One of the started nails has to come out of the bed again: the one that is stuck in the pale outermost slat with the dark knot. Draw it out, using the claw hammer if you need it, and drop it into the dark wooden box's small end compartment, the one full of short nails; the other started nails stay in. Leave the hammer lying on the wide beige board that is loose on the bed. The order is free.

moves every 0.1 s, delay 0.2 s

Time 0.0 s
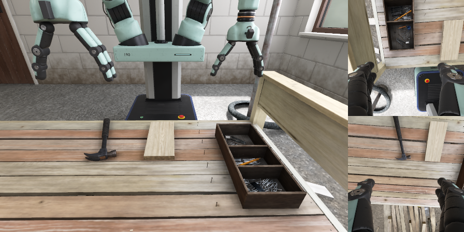C528 R435528364500600500600500501152t500408677i515590678m485590678e418433447 L563543426500600500400500499152t500592677i515409678m485409678e547403478

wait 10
R499505503500499500500t500504500i500497500m500497500
R499511506t500507500i500493500m500493500
R498521510500497500500t500510500i500490500m500490500
R496529515500496500500t500510500i500490500m500490500
R495538519500495500500t500509500i500490500m500490500
R494543522500494500500t500507499i500490499m500490499
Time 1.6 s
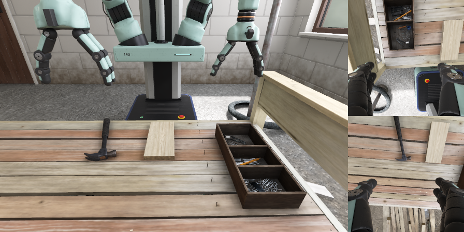C528 R435533366500600500600500504144t500416677i515583679m485583679e417432447 L563543426500600500400500499152t500592677i515409678m485409678e547403478

R495546523500493500500t500506499i500490499m500490499
R494545523500493500500t500506500i500490500m500490500
R494545523500494500500t500507500i500490500m500490500
R494545523500494499500t500508500i500489500m500489500
R494546523500494499500t500508500i500488500m500488500
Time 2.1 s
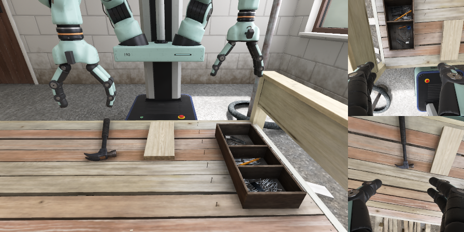C528 R431556377500600500599500515116t500428677i515567678m485567678e412435446 L563543426500600500400500499152t500592677i515409678m485409678e547403478

R495545523499494500500t500508500i500488500m500488500
R495544520499495500500t500508500i500489500m500489500
R496543518500496500500t500509500i500489500m500489500
R496541514500497500500t500509500i500489500m500489500
R497539511t500509500i500488500m500488500
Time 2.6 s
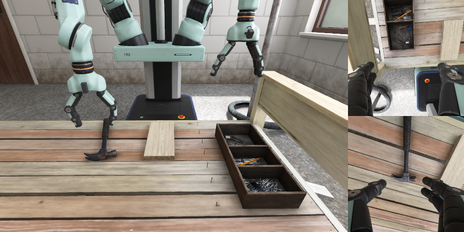C528 R428581389500600500597500526086t500440677i515549678m485549678e409443442 L563543426500600500400500499152t500592677i515409678m485409678e547403478

R498534509t500509500i500489500m500489500
R499529507t500510500i500495500m500495500
R499520504t500511500i500496500m500496500
R499512502t500511500
R499505501t500502500i500497500m500497500
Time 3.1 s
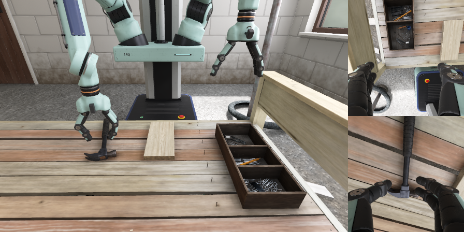C528 R427600395500600500596500528057t500454677i515534678m485534678e410455438 L563543426500600500400500499152t500592677i515409678m485409678e547403478

Rt500508498i500492498m500492498
Rt500503500i500499500m500499500
R500500500t500503500i500499500m500499500
Rt500501501i500504501m500504501
hold
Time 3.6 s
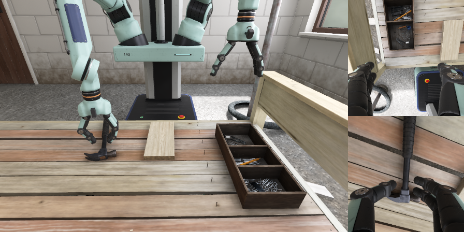C528 R426604395500600500596500528039t500466676i515528677m485528677e410457437 L563543426500600500400500499152t500592677i515409678m485409678e547403478

R500500500i500499500m500499500
R500502500t500504500i500497500m500497500
R500505501t500503499i500498499m500498499
R499506501t500511497i500493498m500493498
R499506501t500502500i500499500m500499500
R499505501t500504499i500497500m500497500
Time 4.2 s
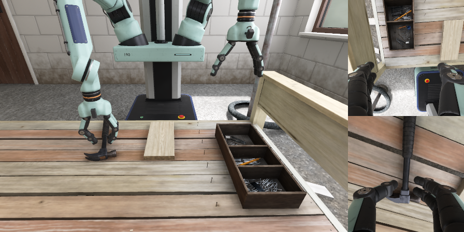C528 R426605395500600500596500528037t500469676i515529678m485529678e411458437 L563543426500600500400500499152t500592677i515409678m485409678e547403478

R499505501t500496501i500502501m500502501
R500505500t500497501
R500505500
R500505500
R500505500
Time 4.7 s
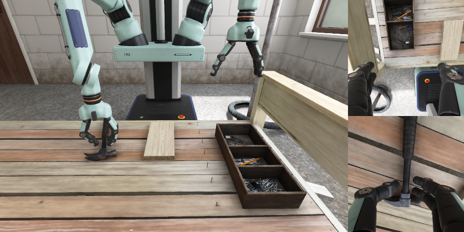C528 R426608396500600500596500528032t500472676i515527677m485527677e411460436 L563543426500600500400500499152t500592677i515409678m485409678e547403478

R500506500
R500505500
R500505500
R500505500
R500505500
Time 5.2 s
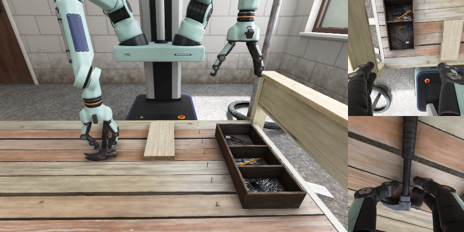C528 R426611396500600500596500528034t500471676i515527678m485527678e411463435 L563543426500600500400500499152t500592677i515409678m485409678e547403478

R500505500
R500505501
R500500500
hold
hold
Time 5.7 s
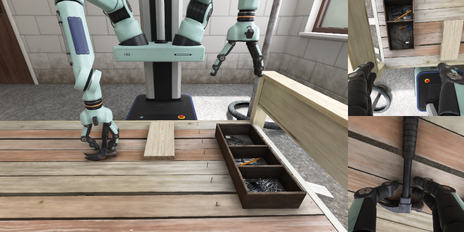C528 R426613396500600500596500528033t500471676i515527678m485527678e411465435 L563543426500600500400500499152t500592677i515409678m485409678e547402478

R501500501
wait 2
Rt500501500i500499500m500499500
Rt500505500i500496500m500496500
R501500501
Rt500505500i500496500m500496500
R500500500t500505500i500496500m500496500
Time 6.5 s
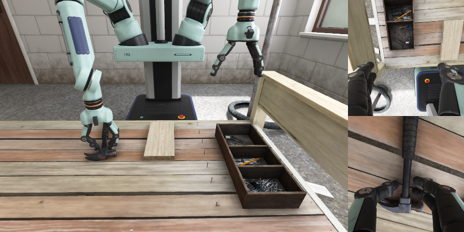C528 R426613396500600500596500528032t500472676i515526678m485526678e411464435 L563543426500600500400500499152t500592677i515409678m485409678e547403478

Rt500505500i500496500m500496500
Rt500505500i500496500m500496500
Rt500505500i500496500m500496500
Rt500499500i500496500m500496500
Rt500501499i500501500m500501500
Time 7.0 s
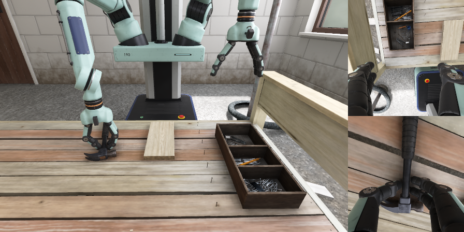C528 R426612396500600500596500528018t500479677i515520678m485520678e411464435 L563543426500600500400500499152t500592677i515409678m485409678e547403478

Rt500509497i500495498m500495498
Rt500518493i500489496m500489496
Rt500524489i500483493m500483493
Rt500522490
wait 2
R501498500 Lt500499500i500501500m500501500
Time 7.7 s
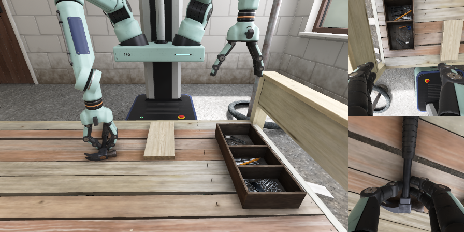C528 R426613396500600500596500528013t500482676i515518677m485518677e411464435 L563543426500600500400500499152t500592677i515409678m485409678e547403478

R501496500 Lt500495500i500505500m500505500
R500491501 Lt500492500i500508500m500508500
R500485501500501500500 Lt500490500i500510500m500510500
R501479503499502499500 Lt500490500i500510500m500510500
R504473506499504498500 Lt500491500i500510500m500510500
R510471509498508497500 Lt500493500i500510500m500510500
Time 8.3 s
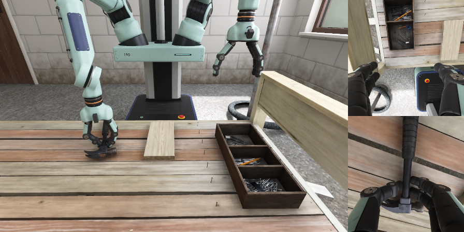C528 R426609397500600500596500527013t500482676i515518677m485518677e411462435 L563543426500600500400500499139t500582677i515420678m485420678e547403478

R516471509496513495500 Lt500494500i500510500m500510500
R522473510495517492500 Lt500494500i500511500m500511500
R525475510494520491500 Lt500493500i500511500m500511500
R527479510494521490500 Lt500493500i500511500m500511500
R526483509495521488500 Lt500492500i500511500m500511500
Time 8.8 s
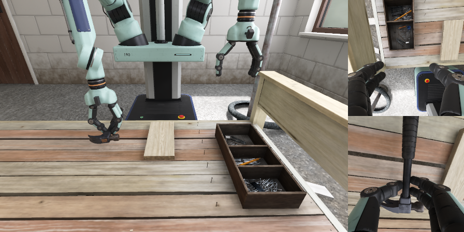C528 R434595401509599492599491506013t500482676i515518677m485518677e411447440 L563543426500600500400500499111t500570677i515436678m485436678e547403478

R525486509495521487500 Lt500492500i500511500m500511500
R526488510495521487500 Lt500492499i500510498m500510498
R527489510496520486500 Lt500491500i500505500m500505500
R527492510497519485500 Lt500491500i500503499m500503499
R525494509497519484500 Lt500491499
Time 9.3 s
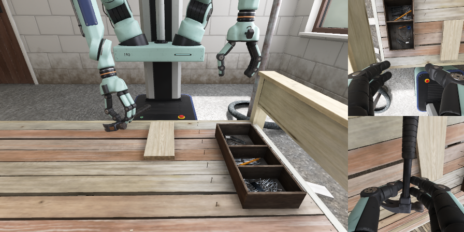C528 R449587406524594476590469469013t500482676i515518677m485518677e414438444 L563543426500600500400500499083t500558677i515452677m485452677e547403478

R526494509497518483500 Lt500499500i500504499m500504499
R526495510498518482500 L498497501500499500500t500492499i500508498m500508498
R526496510498518481500 L495494503500497500500t500498500i500500499m500500499
R526497510499517481500 L492489505500494500500t500495500i500501500m500501500
R526498510499516480500 L489484506500491500500t500500499i500496501m500496501
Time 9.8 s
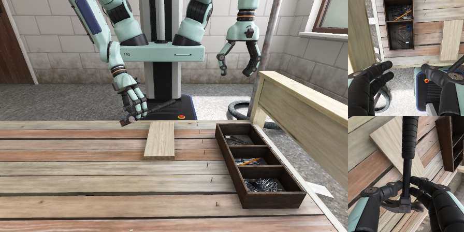C528 R463585411540583462561444443013t500482676i515517677m485517677e405443443 L562542426500600500400500497066t500548676i515459676m485459676e547402478

R527499510500515479500 L485480507500489500500
R527500510500514479500e466555498 L482477509500488500500t500501499
R527501509500514478500e467561500 L481476510500487500500
R527502509501513478500e471567503 L481476510501486500500e493493512
R527502510501512477500e474570507 L481479510501487500500e488490521
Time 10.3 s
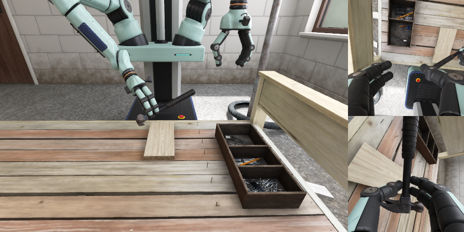C528 R478584416554566448518431430013t500482676i515517677m485517677e390464440 L555532430500600499402500479069t500547675i515455677m485455677e542397486

R527503510502511476500e478573512 L482482510500487500500e486492522
R527503510502510476500 L481485511500487500500e487494519
R528502509502509476500 L481489509501487500500e488494513
R528504510503508475500 L481494510501487500500
R528504510503507474500 L481496510500487500500
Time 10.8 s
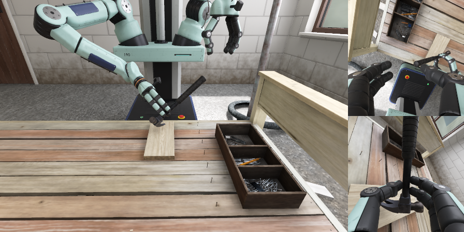C528 R492586421565544438474436427013t500482676i515517677m485517677e378500444 L545522435500600499411499455069t500547675i515455677m485455677e536391498

R528504510503506474500 L482497510500487500500
R528505510503505475500 L482497510501487500500
R528506510504503475500 L483498508501488500500
R527506510503502476500 L486498507500490500500
R523509508503501480500 L490499505500494500500
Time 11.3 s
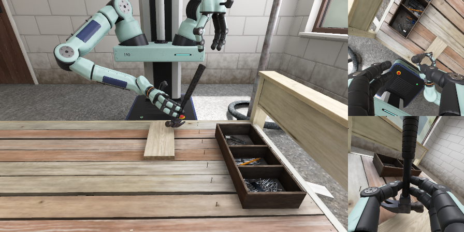C528 R507588426571518432441463429013t500482676i515517677m485517677e377536459 L535520440500600500424500435069t500547675i515455677m485455677e529389503

R518511507502501484500e520526513 L494499504500496500500
R511513505501500490500e518513503
R506513504e512506499
R502510501500500499500e507503499
R501506501
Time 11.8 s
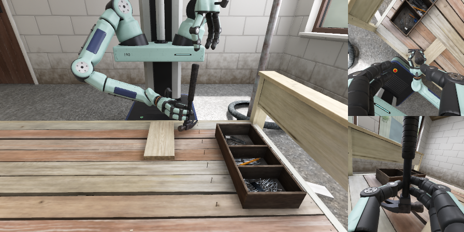C528 R515593429572501430431485429013t500482676i515517677m485517677e386553469 L531520442500600500431500428069t500547675i515455677m485455677e525389506

hold
hold
R500499500
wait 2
R501500501
R502501502500499500500
R504502504 L499503500
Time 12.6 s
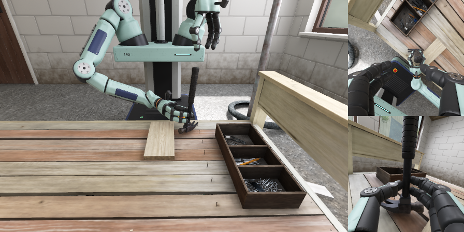C528 R516596429572501430431486429013t500482676i515517677m485517677e388554469 L531520441500600500430500428069t500547675i515455677m485455677e525389506

R505502504500499501500 L498507500499500501500
R507502506 L498514499498500502500
R508501507500499500500e507501498 L498519499498499503500
R509500509e510499493 L497523499497500503500
R509499509e513496489 L496524499496500503500
